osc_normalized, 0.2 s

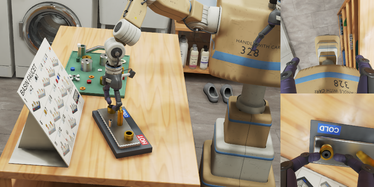R 380 -560 922, -1 0 -100, 82 57 0, 26, tips 0 -22 130, 0 21 131. L 284 -8 1186, 0 0 -100, 0 -100 0, 126, tips 0 75 146, 0 -74 147. Base. Camera 1847 -322 1810, -87 -8 -48, -13 99 8

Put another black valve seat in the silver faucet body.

[0.002, -0.003, 0.000, 0.000, 0.000, 0.000, 0.58, 0.000, 0.000, 0.000, 0.000, 0.000, 0.000, 0.000, 0.000, 0.000, 0.000, 0.000, 0.000, -1.00, 0.000, 0.000, 0.000, 0.000, 0.000, 0.000, 0.000, 0.000, 0.000]
